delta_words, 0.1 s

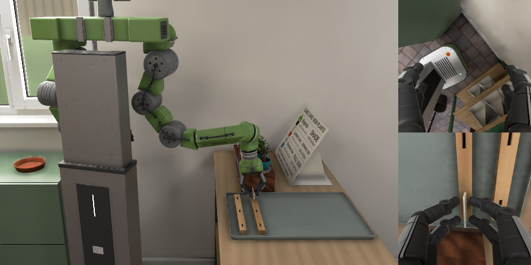R 214 744 1511, 12 99 0, -99 12 1, 13, tips 19 -15 146, 18 14 147, -18 14 147, -18 -15 147. L -414 680 1950, 0 100 0, 71 0 71, 126, tips 18 74 147, 18 -74 147, -18 -74 147, -18 74 147. Base. Camera 797, 0 31 95, 100 1 0

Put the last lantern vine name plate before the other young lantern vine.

R down 2 close 3t500502500i500497500m500496500r500503500 L right 0 B500500500
